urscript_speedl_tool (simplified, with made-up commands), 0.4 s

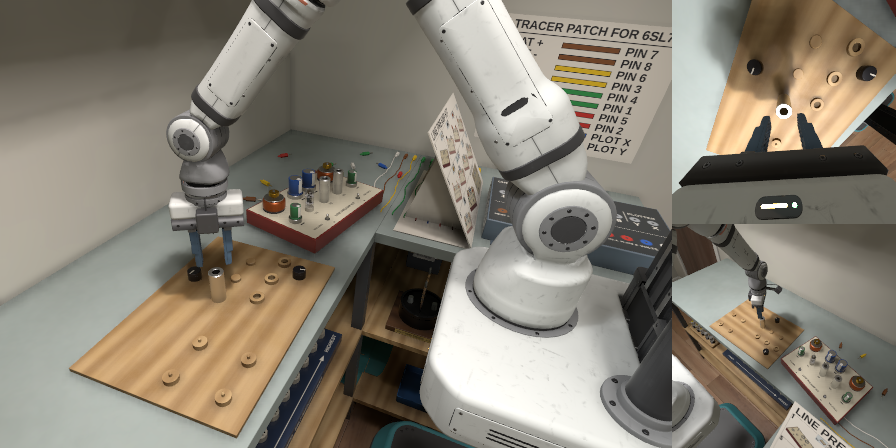R -188 430 569, 0 100 0, 97 0 23, 37. Base. Camera 537, 3 52 85, 100 -6 0

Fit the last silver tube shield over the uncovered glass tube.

speedl(in_tool([0.007, 0.001, 0.052, 0.00, 0.00, 0.00]), a=5)
rq_move(168)
set_base([0.000, 0.000, 0.000])
